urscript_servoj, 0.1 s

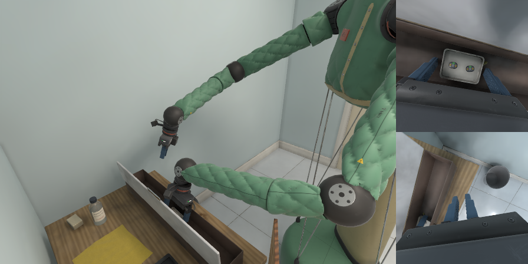R joints 61 16 -81 73 -134 71 -110, 919 32 913, 34 0 -94, -16 -99 -6, 16. L joints 36 33 -56 80 -152 75 87, 843 287 786, 29 20 -94, 71 -70 7, 106. Torso joints 905. Camera 674 934 1487, 7 -89 -45, -100 -5 -6
servoj([1.0685, 0.2862, -1.4224, 1.2703, -2.3375, 1.2399, -1.9167]) # right
rq_move(217) # right
servoj([0.6333, 0.5830, -0.9789, 1.4016, -2.6534, 1.3099, 1.5244]) # left
rq_move(9) # left
set_torso([0.905])

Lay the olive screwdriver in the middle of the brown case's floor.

servoj([0.6329, 0.5840, -0.9790, 1.4055, -2.6536, 1.3124, 1.5256]) # left
